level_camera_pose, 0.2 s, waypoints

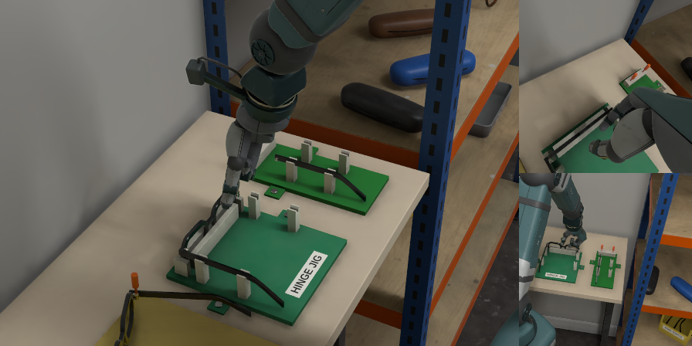R -58 696 844, -31 84 -45, 8 49 87, 10, tips 15 29 125, 16 64 126, 7 44 74. Camera 775, -2 62 79, 100 3 0
R486674461469584455508549587010t500500500i500500500m500500500

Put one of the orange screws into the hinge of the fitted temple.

R487673468474587459494541591010t501501500
